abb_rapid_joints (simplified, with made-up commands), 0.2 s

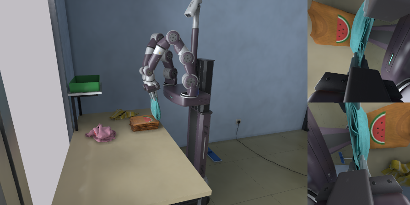R joints -23 21 2 134 19 38 -83, 260 -55 223, -29 10 -95, 96 0 -29, 11. L joints -19 11 14 126 16 44 -83, 274 71 244, -28 -11 -95, -96 -1 28, 8. Torso joints 768. Base. Camera 675 1362 639, -27 -91 -30, -96 29 0
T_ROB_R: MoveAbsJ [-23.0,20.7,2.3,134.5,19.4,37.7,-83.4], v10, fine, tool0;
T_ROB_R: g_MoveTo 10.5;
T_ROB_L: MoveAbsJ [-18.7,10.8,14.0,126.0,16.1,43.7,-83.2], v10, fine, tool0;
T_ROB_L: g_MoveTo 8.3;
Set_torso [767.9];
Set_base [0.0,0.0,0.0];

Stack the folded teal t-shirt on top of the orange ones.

T_ROB_R: MoveAbsJ [-22.8,22.8,3.1,133.3,19.7,36.7,-84.0], v60, fine, tool0;
T_ROB_R: g_MoveTo 5.7;
T_ROB_L: MoveAbsJ [-18.2,12.8,14.9,125.1,16.7,42.5,-84.3], v60, fine, tool0;
T_ROB_L: g_MoveTo 4.7;
Set_base [0.1,0.0,0.0];
